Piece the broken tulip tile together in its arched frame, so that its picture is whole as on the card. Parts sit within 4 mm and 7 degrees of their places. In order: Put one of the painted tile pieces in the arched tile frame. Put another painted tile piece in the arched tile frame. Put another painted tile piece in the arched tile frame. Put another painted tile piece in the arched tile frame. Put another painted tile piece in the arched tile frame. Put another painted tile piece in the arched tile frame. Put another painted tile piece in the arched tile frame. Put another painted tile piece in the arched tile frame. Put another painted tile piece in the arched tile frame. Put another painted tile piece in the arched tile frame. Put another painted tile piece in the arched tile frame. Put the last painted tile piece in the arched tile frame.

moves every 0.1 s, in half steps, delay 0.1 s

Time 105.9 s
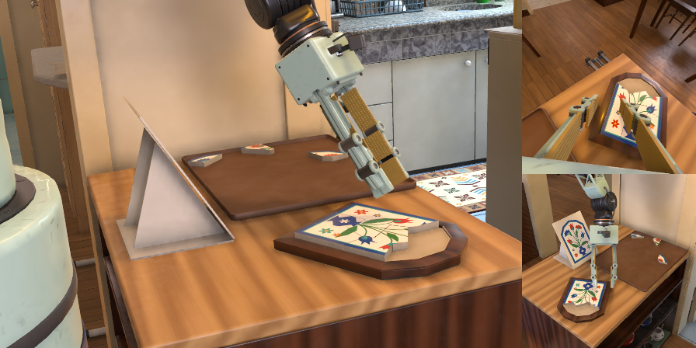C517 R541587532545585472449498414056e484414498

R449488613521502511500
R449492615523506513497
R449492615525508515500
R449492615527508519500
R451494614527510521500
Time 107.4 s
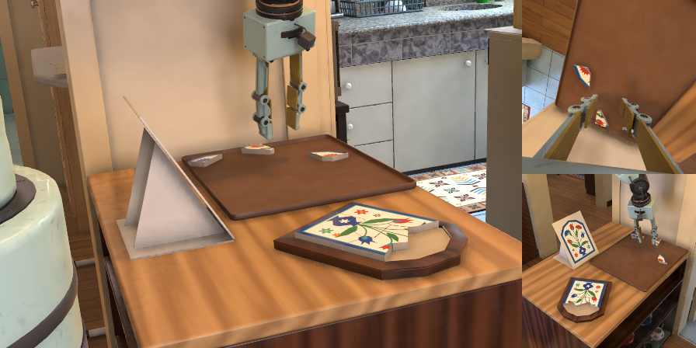C517 R501584625491594533415510448058e480432509

R459516600535524528500
R462520592533524524500
R468524580527522521500
R477528561521518517500
R488526537517512511500
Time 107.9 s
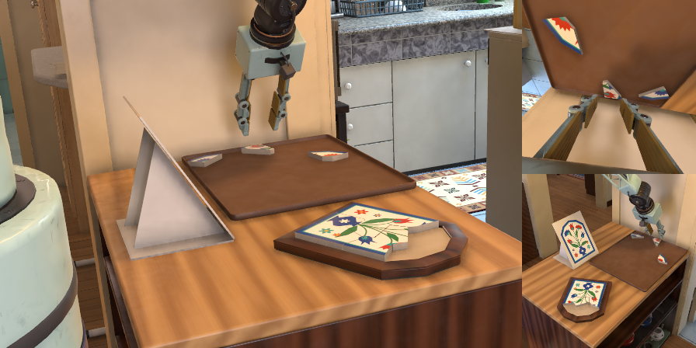C517 R491589646483583553406502467058e479443513

R497522516
R500512506
hold
R502502498
R502502500
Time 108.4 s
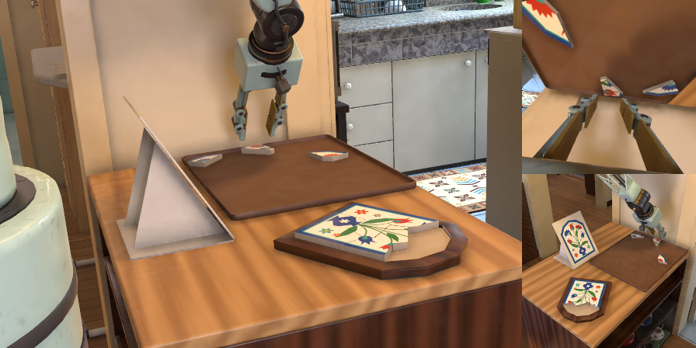C517 R490592650482579559404500471058e479449514

hold
hold
hold
R500506500500500500460
R502512498500500500460
R502516498500502502460
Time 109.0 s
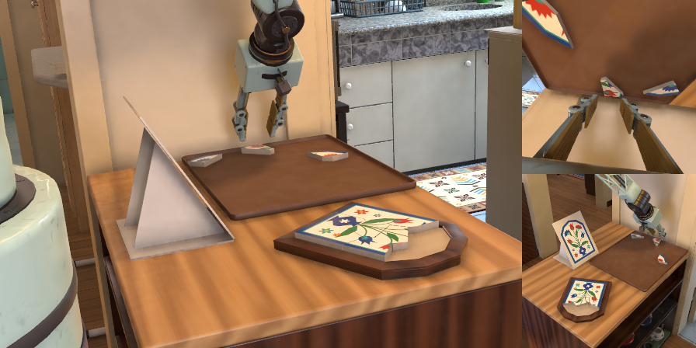C517 R490593650482579559404500471057e479449515

R502516500500502502460
R500514500500500500469
R500514500
R500510500
R500508500
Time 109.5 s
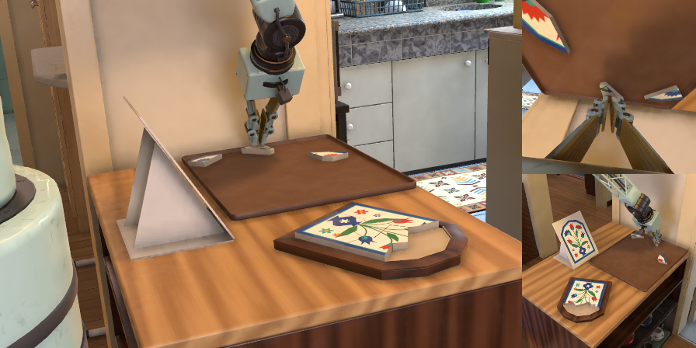C517 R490597650482579559404500471006e480452515

R500504500
R500506500
R502506496
R504506492
R507506484
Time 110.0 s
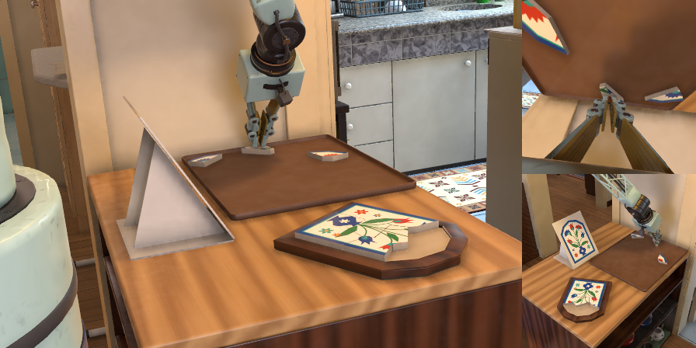C517 R491598649482579559404500471006e480453515

R511506475
R515506469
R516506465
R516506465
R514506465
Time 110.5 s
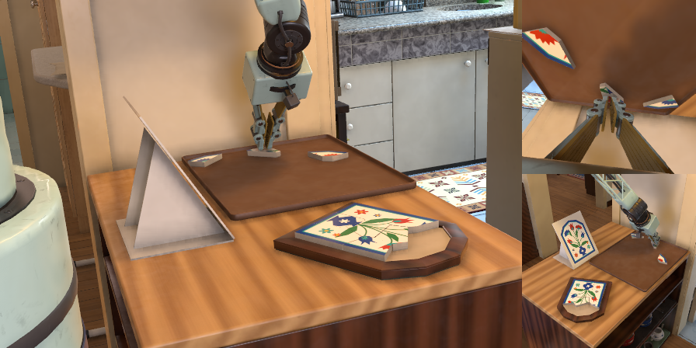C517 R494598642482578560404500472006e483449513

R514506467
R513506471
R507506478
R503506486
hold
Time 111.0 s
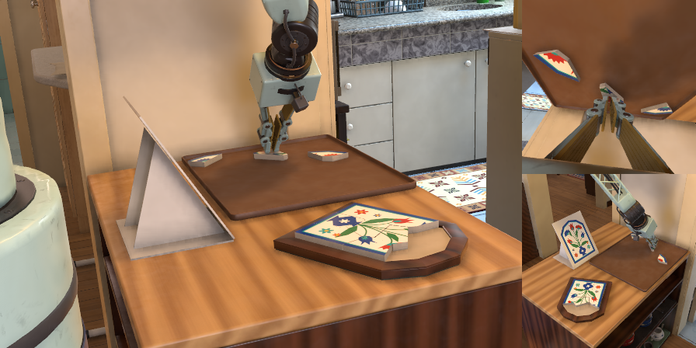C517 R498598636482578560404500471006e486444511

R500506496
hold
hold
R500502498
R500496498
R500486498
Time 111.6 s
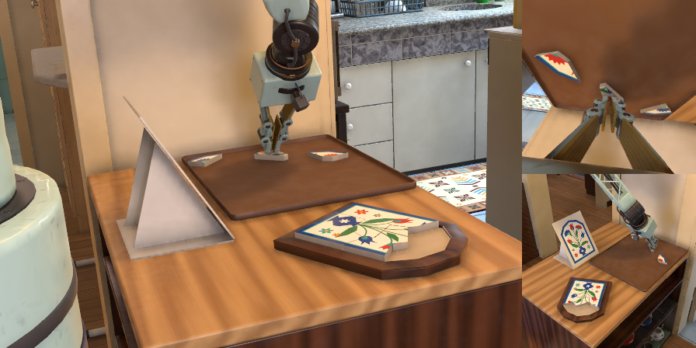C517 R498598635482579559404500471006e486444511

R500472498500498498500
R504458496500490492500
R510450494497478484540
R514460491495468476540
R514476493492460468540
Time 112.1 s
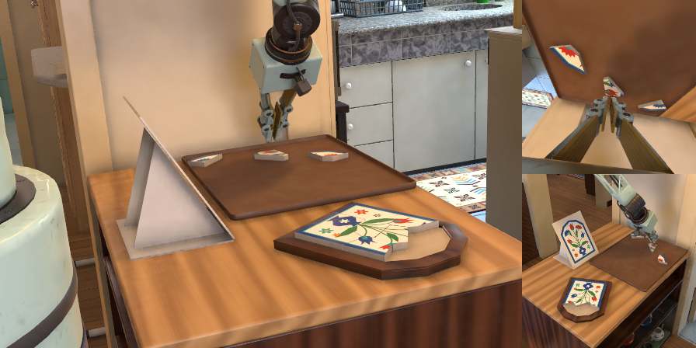C517 R499588634483580557408508461006e486436508

R510488496490456464540
R510492498490456462540
R508494498490458460540
R506496500488458461500
R504498500486458459500
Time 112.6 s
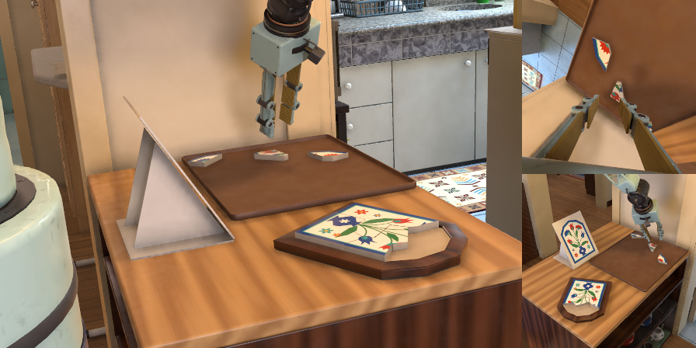C517 R502585633489588546434528430057e482435509

R504500502486458455500
R500500504488458453500
R498500502486460453500
R498502502486460453500
R498504502486462453500
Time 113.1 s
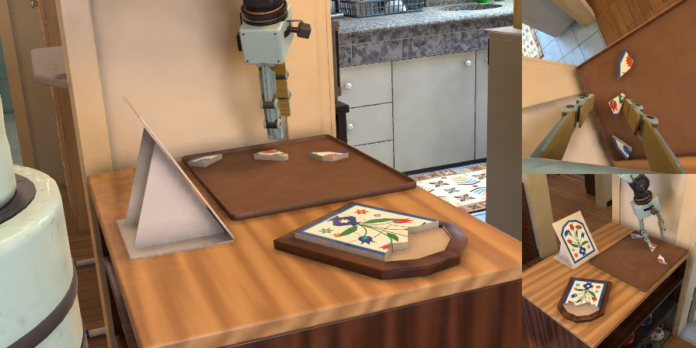C517 R503584634508593535481536409075e472435512

R496506504486462451500
R494506504486460451500
R492510504486460451500
R492514502486460451500
R492520502486462455500
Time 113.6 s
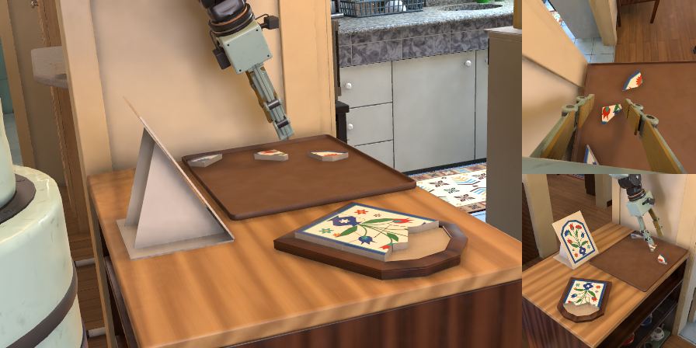C517 R502586634533589532530522407075e459438516

R492522500488468461500
R496524500491478472500
R496526500495488484500
R498518500498496492500
R498510500
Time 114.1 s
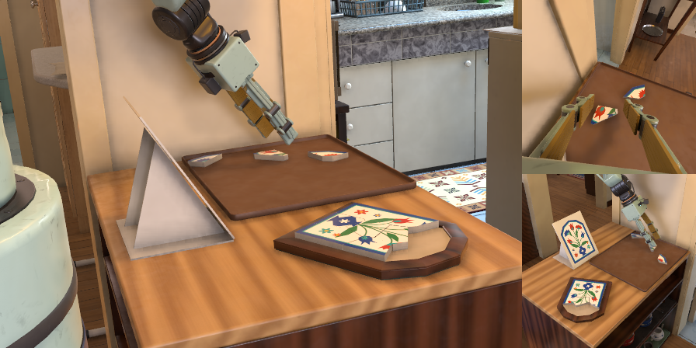C517 R500592634549580534557501418075e450444519

R500504500
hold
hold
hold
R500508502
R500516502502500500500
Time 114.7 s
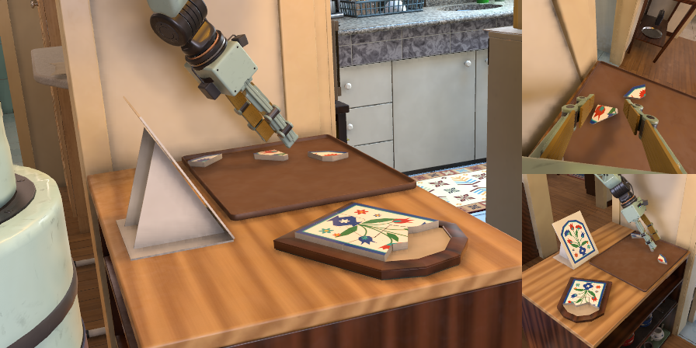C517 R500593634550580534557500418075e449445519

R500522502
R500520502
R500514502
R502510500
R500504500
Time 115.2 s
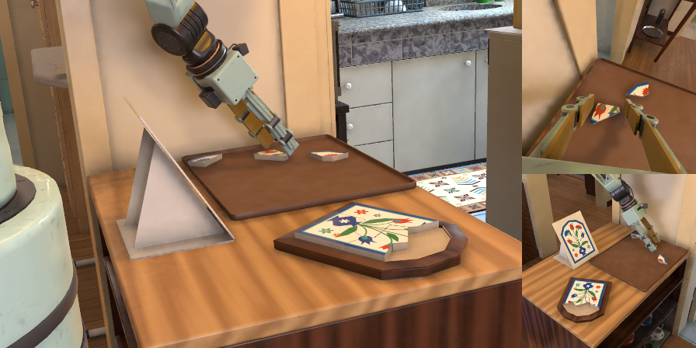C517 R500598635550579535557500418075e450449521

R500504500500500500469
hold
hold
hold
hold
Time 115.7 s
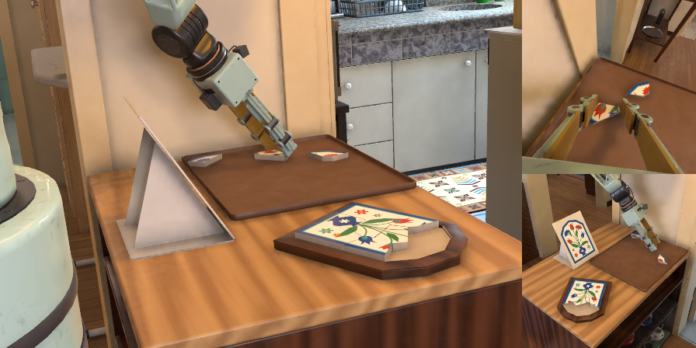C517 R500598635550579535557500418059e449450521

hold
R500498500
R500486500
R502474496500504500500
R507468478500518500500
R512470463498530500500
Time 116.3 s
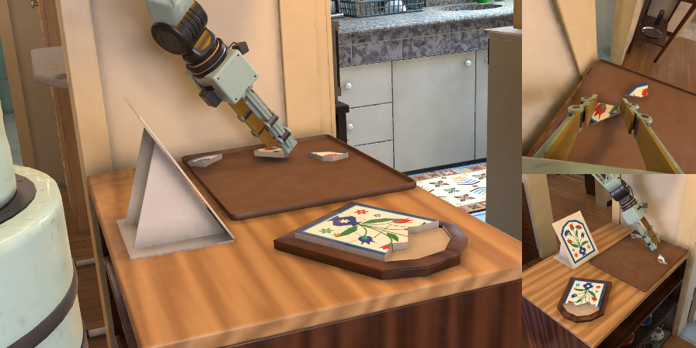C517 R501596635550579535556500417059e449448520

R512478463498530500500
R509490474498524500500
R505500486498514498500
hold
hold
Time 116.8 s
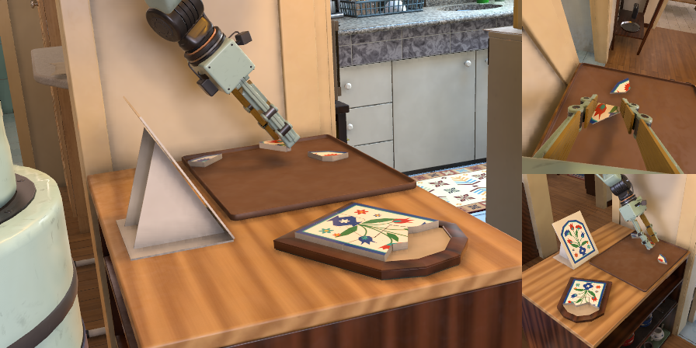C517 R503591627556580523538501407059e448445520

hold
R502496494500506500500
R505494484500516500500
R510492467500530500500
R516494449498542500500
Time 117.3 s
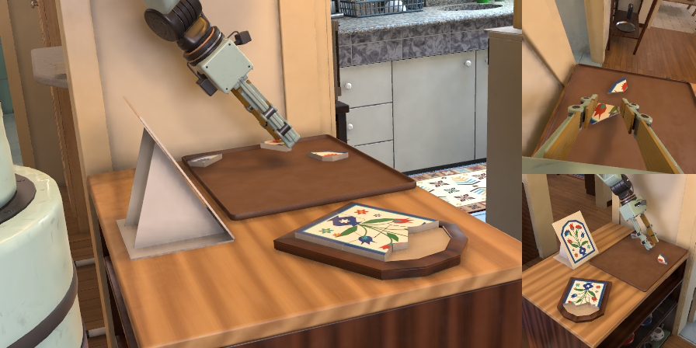C517 R504590626557579520532501405059e447446520

R523492435498554500500
R526492425498564498500
R528492421496568498500
R528494421496568498500
R530496418496568500500
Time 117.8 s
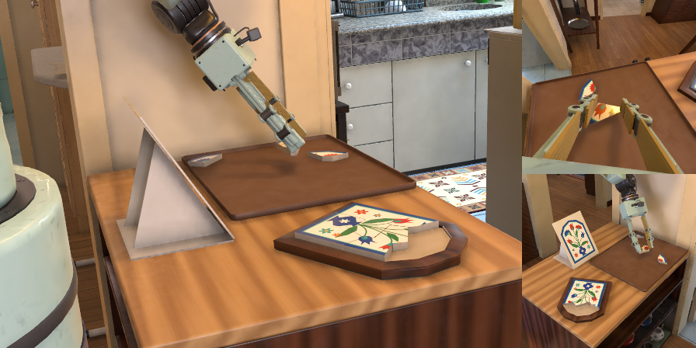C517 R510588606559580488477502403059e451453521

R532496418496568500500
R530498418496570500500
R532498418494570500500
R532498418494568500500
R532498418496568502500
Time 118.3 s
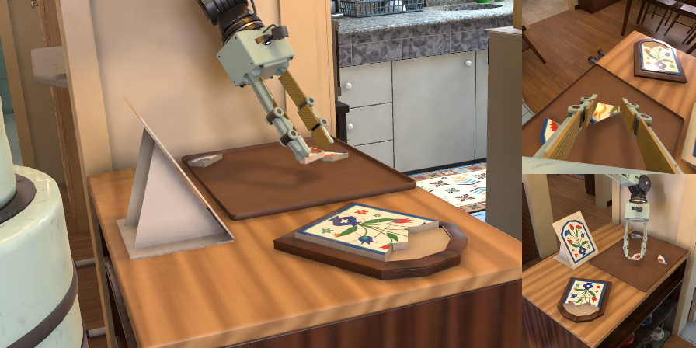C517 R517587587543580458429502430059e462460521

R530498418496568502500
R530498418496570502500
R530500418498570502500
R532500418498568504500
R532498416498568504500
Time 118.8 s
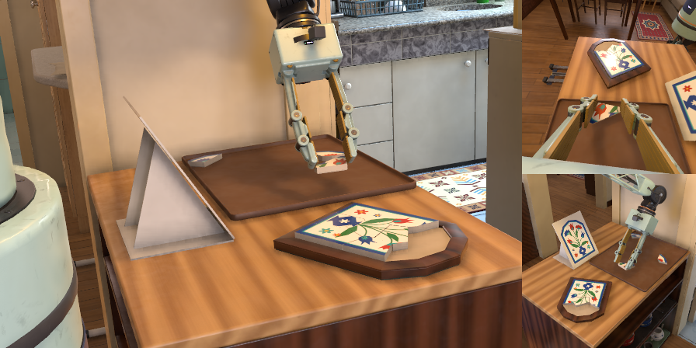C517 R525587565511580441401502484059e483463517

R532498418498570504500
R532498418500570504500
R532498418500568504500
R530498418500568502500
R532498418502568502500
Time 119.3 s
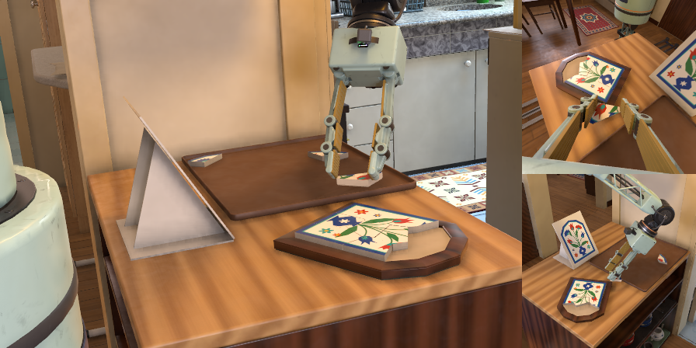C517 R533587544474580445410501544059e509453504

R532498418502568502500
R532498416502568502500
R532500416502568502500
R532500416500566502500
R532500418500566500500
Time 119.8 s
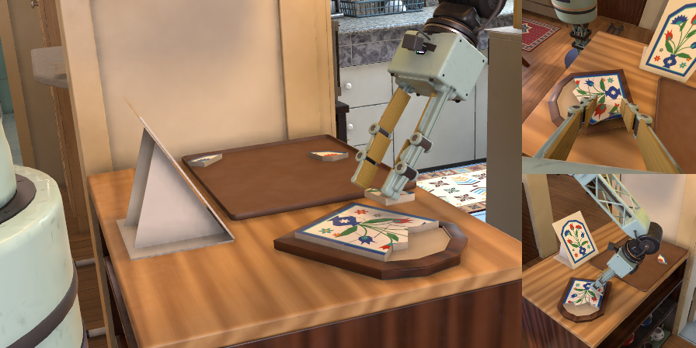C517 R541587522447580471453500588059e532437482

R530502420500566500500
R526502427500558500500
R523506439500548500500
R516510457498530498500
R509510478498516498500
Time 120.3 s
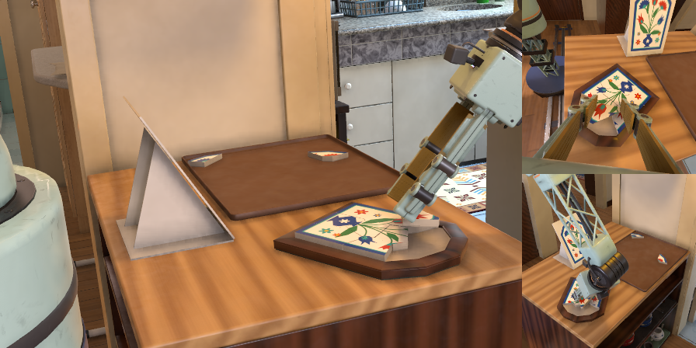C517 R548589502439579505508499600059e549423457

R502508492
R502506498
R502502500500500500500
hold
hold
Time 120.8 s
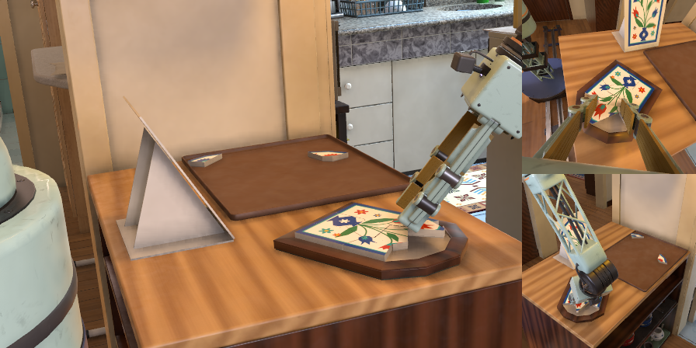C517 R549590499440580509515500599059e551423454

hold
R500500500
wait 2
R500508498504498500500
R502514498508498498500
R502516498510500498500
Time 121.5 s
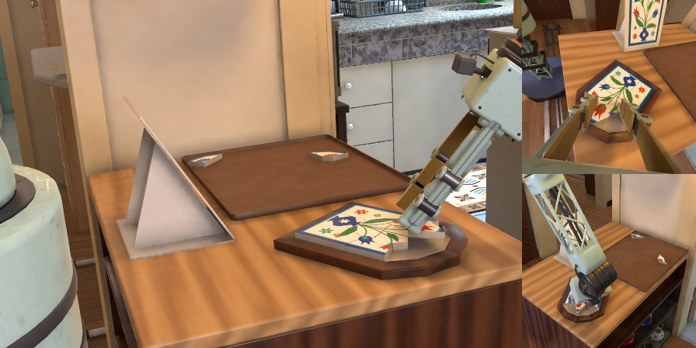C517 R549592499440580510514498599059e551423454

R502510496508500498500
R500508498
R498502502
R496500504
R496500504
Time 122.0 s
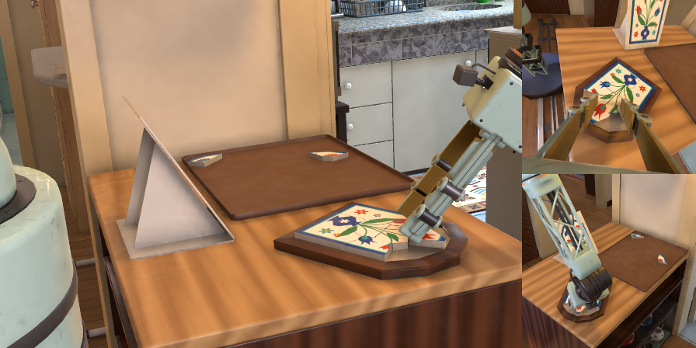C517 R549594499441580513514494599059e552424453

R498504502
R500506500
R500506500
R500504500
hold
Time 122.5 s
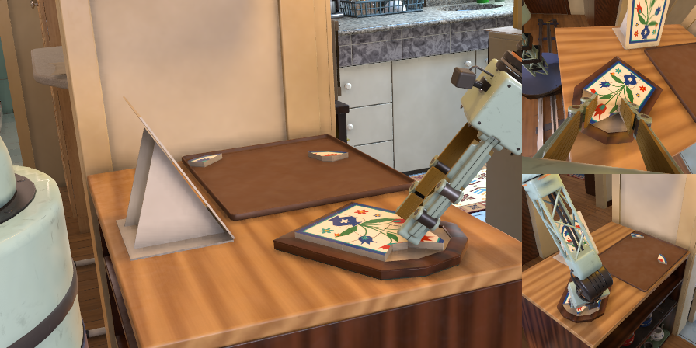C517 R549595499441580513514494599059e552424453

R500502498
hold
R500500500
R500500500500500500515
R500500500500500500508
hold
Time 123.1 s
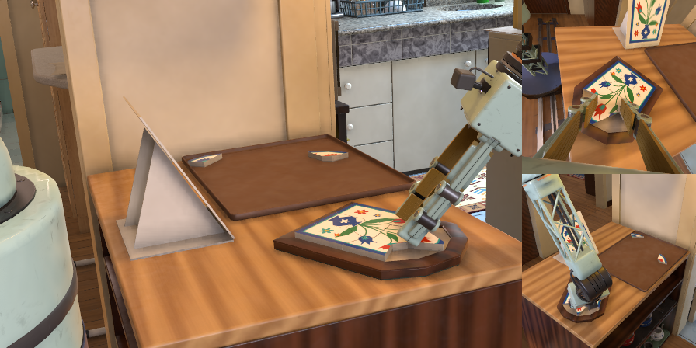C517 R549595499441580514514494599059e553425453

hold
R500498500
R500488502
R500474508
R496464534500502500500
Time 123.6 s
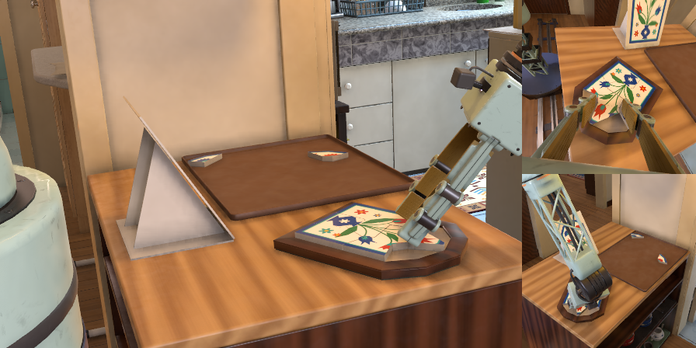C517 R549594499441580514514494599067e552424453

R489462567500506500489
R485468597498508502500
R481476613498510502500
R480484623500512502500
R480488625500512500500
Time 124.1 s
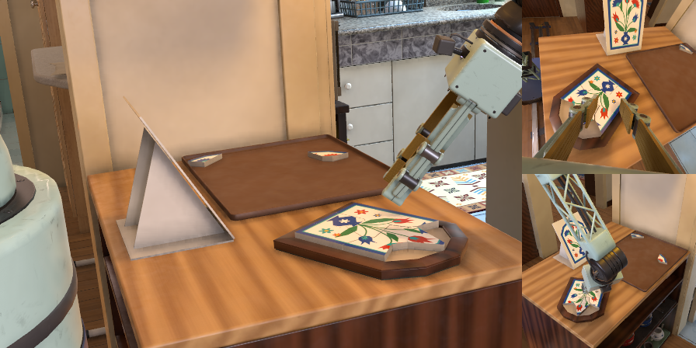C517 R545585522442580516520496598056e542422464

R482492625502512500500
R480494625502514502500
R480496625504514502500
R480498627504514500500
R480500627504514500500
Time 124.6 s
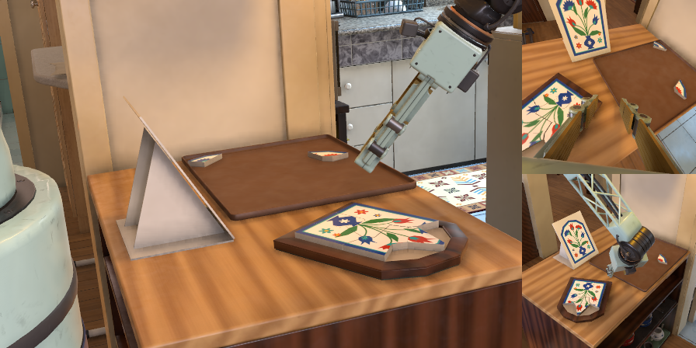C517 R541583552443580519529498596056e535429476

R480502627504516500500
R482506627504516502500
R480506627504514502500
R482510627504514500500
R480510627506516500500
